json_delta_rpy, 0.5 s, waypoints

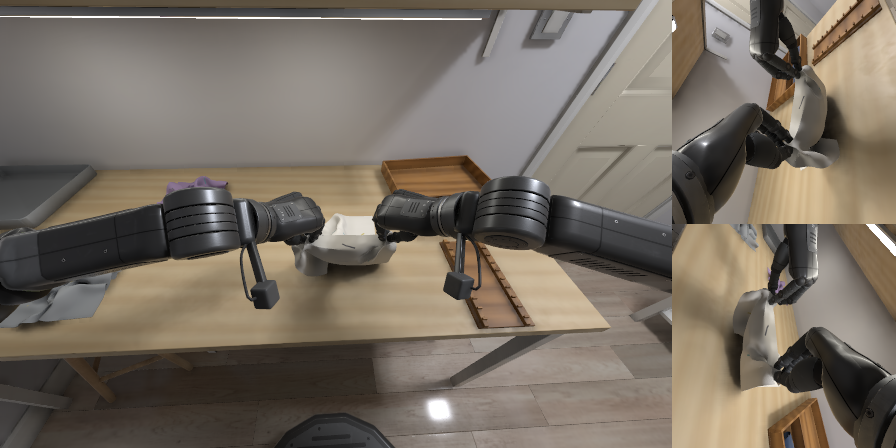R 472 -125 145, 40 1 -92, 46 87 20, 0, tips 15 36 125, 22 50 126, 3 50 127, -13 47 121, -28 49 109. L 473 34 145, 41 0 -91, -46 87 -20, 0, tips 15 -40 124, 22 -54 127, 4 -50 125, -13 -47 122, -28 -49 109. Base. Head -3 36. Camera 167 -5 498, 69 -4 -72, -5 -100 1

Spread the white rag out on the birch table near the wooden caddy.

{"right": {"position": {"x": -32.8, "y": 0.1, "z": -34.8}, "rotation": {"roll": -0.1, "pitch": 6.6, "yaw": 0.1}, "thumb": {"thumb_x": 1.0, "thumb_y": 13.7, "thumb_z": -4.4}, "index": {"index_x": -0.8, "index_y": -8.9, "index_z": -3.0}, "middle": {"middle_x": 0.8, "middle_y": -5.7, "middle_z": -2.9}, "ring": {"ring_x": 0.0, "ring_y": -0.1, "ring_z": 0.0}, "little": {"little_x": 0.1, "little_y": 0.3, "little_z": 0.0}}, "left": {"position": {"x": -33.5, "y": 1.5, "z": -35.8}, "rotation": {"roll": 0.1, "pitch": 6.6, "yaw": 0.0}, "thumb": {"thumb_x": 0.9, "thumb_y": -7.4, "thumb_z": -2.5}, "index": {"index_x": -1.4, "index_y": 10.5, "index_z": -3.5}, "middle": {"middle_x": 0.5, "middle_y": 1.5, "middle_z": -1.3}, "ring": {"ring_x": 0.0, "ring_y": -0.2, "ring_z": 0.0}, "little": {"little_x": 0.0, "little_y": -0.7, "little_z": 0.0}}, "base": {"forward": 0.1, "left": 0.0, "turn_left": 0.0}, "head": {"pan": 0.0, "tilt": 0.1}}
